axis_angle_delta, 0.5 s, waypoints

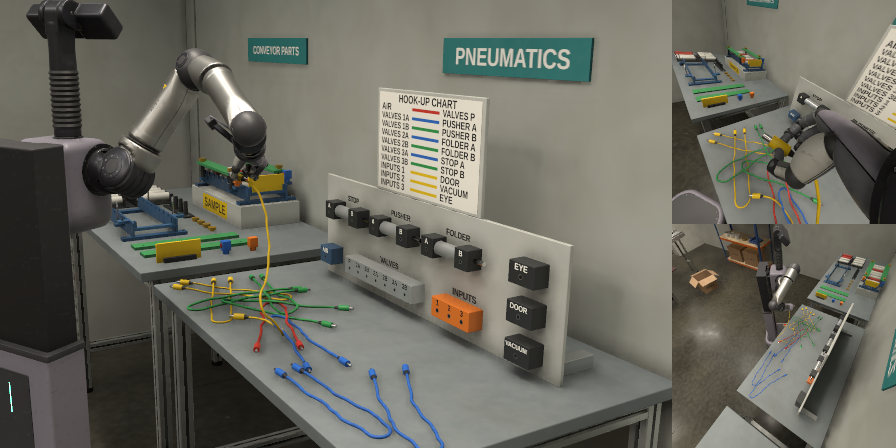R 145 -414 1192, 6 59 -80, 100 -5 4, 3, tips 15 28 90, 15 49 92, 6 38 53, -8 36 47. Base. Camera -1211 -1431 1488, 85 48 -23, 49 -87 1

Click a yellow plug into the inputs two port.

position: 4.0 -10.5 -5.3; rotation: 0.27 -0.29 -0.92 37.2; gripper: 0.0; thumb: 0.3 2.3 -1.6; index: 0.5 -2.3 -1.8; middle: 0.0 0.0 0.0; ring: 0.0 0.0 0.0
base: 0.0 0.0 0.0
